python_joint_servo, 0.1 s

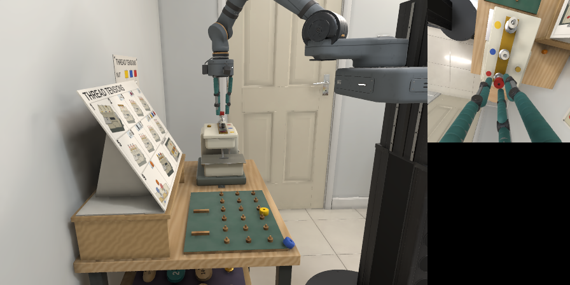R joints 9 31 41 101 -12 44 -16, 510 -276 241, 0 -1 -100, 57 82 0, 32. Torso joints 866. Base. Camera 561 832 413, -2 -96 -26, -100 2 -2
arm.servo_j([0.165, 0.536, 0.712, 1.767, -0.202, 0.762, -0.286])
arm.gripper.move(0.032)
torso.move(0.866)
base.move(0.000, 0.000, 0.000)

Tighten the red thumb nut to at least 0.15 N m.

arm.servo_j([0.235, 0.444, 0.697, 1.800, -0.191, 0.740, -0.744])
